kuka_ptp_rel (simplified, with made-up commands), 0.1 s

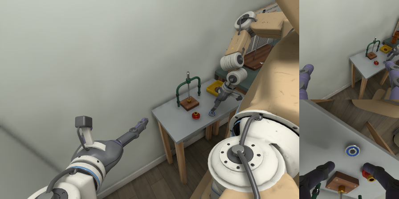R joints 79 37 -123 129 -53 -51 69, 297 -230 70, 34 7 -94, -19 98 0, 51, tips 0 -34 146, 0 33 147. L joints 69 123 -56 136 -18 37 -172, 309 331 479, 60 -69 -40, -75 -66 1, 126, tips 0 75 146, 0 -74 147. Torso joints 515. Base. Camera 29 421 779, 59 -46 -66, -73 -66 -19

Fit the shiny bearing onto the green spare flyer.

R: PTP_REL {A1 -1.08, A2 0.37, A3 0.00, A4 -0.79, A5 2.21, A6 -0.37, A7 -2.91}
R: GRIP(51.4)
